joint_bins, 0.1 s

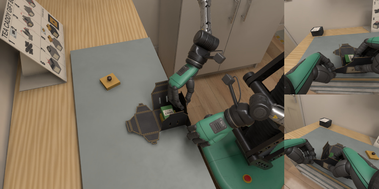R joints 57 40 -80 109 30 -51 82, 465 11 85, -4 42 -91, 100 10 0, 0, tips 16 44 122, 21 56 124, 4 56 125, -13 55 122, -28 54 109. L joints 8 33 -32 118 8 -61 74, 462 94 62, 16 -46 -87, -94 -33 0, 1, tips 16 -38 124, 21 -54 125, 4 -54 125, -12 -51 122, -28 -53 109. Torso joints 313. Base. Camera 712 455 742, -14 -62 -77, -97 25 -2

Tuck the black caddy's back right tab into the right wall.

128 128 128 128 128 128 128 0 128 128 128 128 128 128 128 128 128 128 128 128 128 128 128 128 128 128 128 128 128 128 0 128 128 128 128 128 128 128 129 128 128 128 128 128 128 128 128 128 128 128
